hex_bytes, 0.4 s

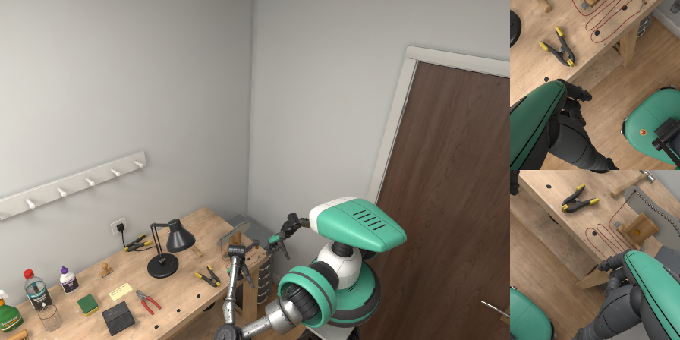R 153 1193 1133, 16 95 -26, -85 27 44, 72, tips 15 -12 123, 15 106 124, 6 43 75, -10 40 67, -21 39 60. L 1 1185 962, 41 85 -31, 49 -50 -71, 72, tips 15 12 123, 15 -106 124, 6 -44 75, -10 -40 66, -21 -39 60. Base. Camera 1406, 2 52 85, 100 -3 0

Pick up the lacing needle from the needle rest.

8008008008008008004288008008008008008008008008008008008008008008008008008008008008003FF800800800800800800800800800800800800800800800BBE5AE7C8
